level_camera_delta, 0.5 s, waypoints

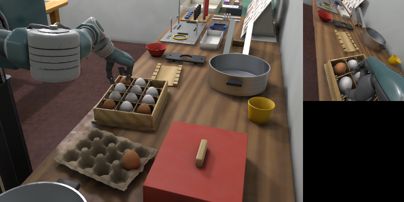R -109 476 972, -6 99 11, 88 1 47, 26, tips 15 19 124, 15 74 125, 6 44 69, -10 41 61, -21 40 56. Base. Camera 566, 0 50 86, 100 0 0

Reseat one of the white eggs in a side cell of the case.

R500510502492497497499t500500500i500500500m500500505r500500504l500500501 B500499500
